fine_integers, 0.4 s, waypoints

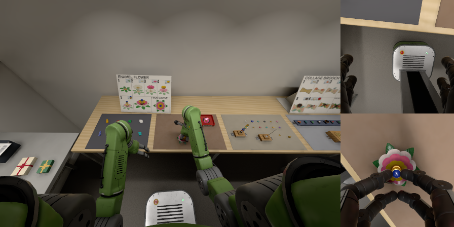R 464 -134 43, 0 0 -100, 87 -49 0, 10, tips 18 -14 146, 18 12 146, -18 7 144, -18 -7 144. L 344 182 103, 0 0 -100, 0 -100 0, 126, tips 18 74 147, 18 -74 147, -18 -74 147, -18 74 147. Base. Camera 108 -4 745, 63 -4 -78, -6 -100 0
46386,-13362,4259,-27140,-15792,19,1007,1825,-1367,14616,1842,1241,14595,-1842,699,14398,-1842,-730,14384,34383,18214,10321,31404,6,-20,12610,1842,7401,14657,1842,-7409,14653,-1842,-7408,14653,-1842,7409,14653,0,0,0

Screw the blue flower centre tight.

46374,-13438,4197,-27137,-15790,34,1865,1828,-1850,14643,1842,1610,14613,-1842,1052,14414,-1842,-1024,14403,34371,18191,10333,31407,7,-4,12610,1842,7401,14657,1842,-7409,14653,-1842,-7408,14653,-1842,7409,14653,1,-3,-1
